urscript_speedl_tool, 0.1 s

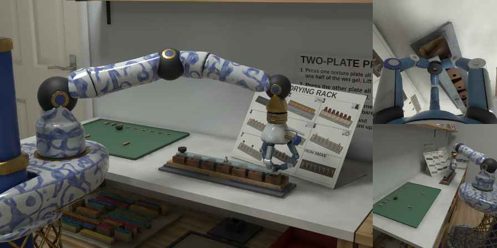R 260 538 1472, 0 100 1, -100 0 1, 26, tips 0 -21 132, 18 11 132, -18 10 132. Base. Camera 597, 0 26 97, 100 1 0

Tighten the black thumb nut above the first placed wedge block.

speedl(in_tool([-0.001, 0.001, -0.004, -0.01, 0.00, -0.24]), a=5)
rq_move(216)
set_thumb([0.000, 0.000, 0.000])
set_index([0.008, 0.003, 0.011])
set_middle([0.000, 0.000, 0.000])
set_base([0.000, 0.000, 0.00])
